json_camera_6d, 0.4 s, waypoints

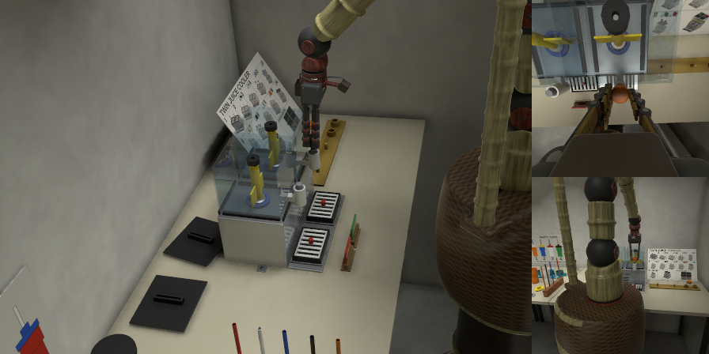R 128 -110 1690, 3 80 60, 27 -58 77, 33. Base. Camera 1164, -10 -81 -58
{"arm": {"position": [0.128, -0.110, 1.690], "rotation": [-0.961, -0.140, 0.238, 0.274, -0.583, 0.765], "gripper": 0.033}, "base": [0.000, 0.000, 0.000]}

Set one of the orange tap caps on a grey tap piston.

{"arm": {"position": [0.130, -0.097, 1.700], "rotation": [-0.961, -0.141, 0.237, 0.274, -0.583, 0.765], "gripper": 0.024}, "base": [0.000, 0.000, 0.000]}
